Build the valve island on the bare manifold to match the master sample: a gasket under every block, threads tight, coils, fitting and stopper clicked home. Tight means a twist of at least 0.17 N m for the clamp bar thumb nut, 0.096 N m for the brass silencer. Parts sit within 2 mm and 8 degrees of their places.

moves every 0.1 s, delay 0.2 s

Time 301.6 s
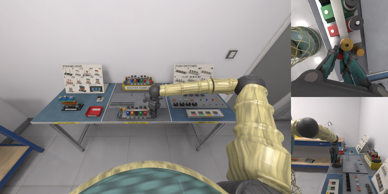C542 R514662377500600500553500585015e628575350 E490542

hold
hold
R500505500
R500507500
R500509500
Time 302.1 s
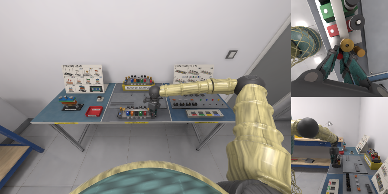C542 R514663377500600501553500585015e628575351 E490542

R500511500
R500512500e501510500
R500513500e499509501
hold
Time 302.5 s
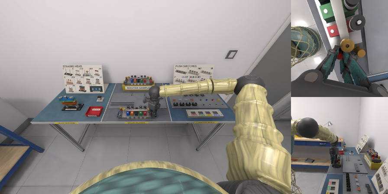C542 R514664377500600501553499585015e627575351 E490542

R500512500
R500509500
R500505500
R500502500
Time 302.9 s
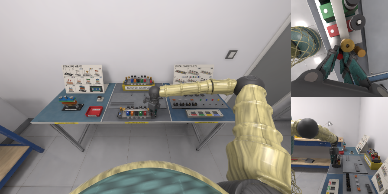C542 R514664377500600501553499585015e627576351 E490542

R500499500
R500498500
hold
hold
R500500500
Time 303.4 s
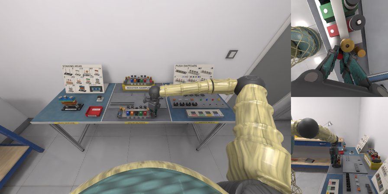C542 R514663377500600500553500585015e628575350 E490542

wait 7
R500500500500500500511
hold
hold
hold
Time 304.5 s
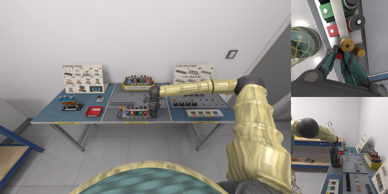C542 R514664377500600501553500585026e628575350 E490542

R499498499
R499490499
R500480500
R500469500e505487496
R499461499e504485496
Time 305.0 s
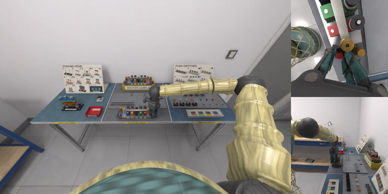C542 R514662377500600501553500585026e628574350 E490542

R499454499e505480495
R500450499e503478495
R500452499e503480495
R499459500e502481496
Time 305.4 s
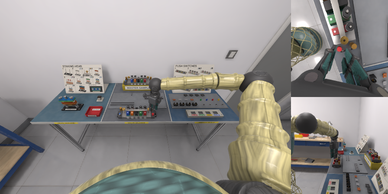C542 R514649377500600501553500585026e629567348 E490542

R499469500499500500500e501486497
R499479500e501491498
R500490500
hold
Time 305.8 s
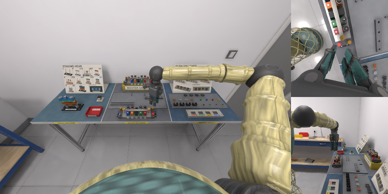C542 R514628377499600501553500585026e630559346 E490542

hold
hold
hold
hold
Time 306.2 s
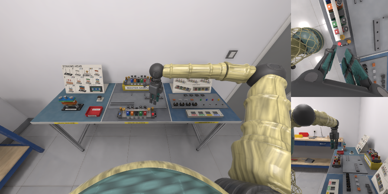C542 R514626377500600500553500585026e630558346 E490542

hold
hold
hold
hold
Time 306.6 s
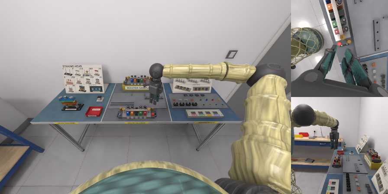C542 R514626377500600500553500585026e630558346 E490542

hold
hold
hold
hold
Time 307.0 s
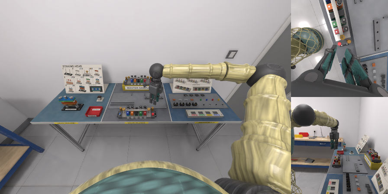C542 R514626377500600500553500585026e630558346 E490542

done
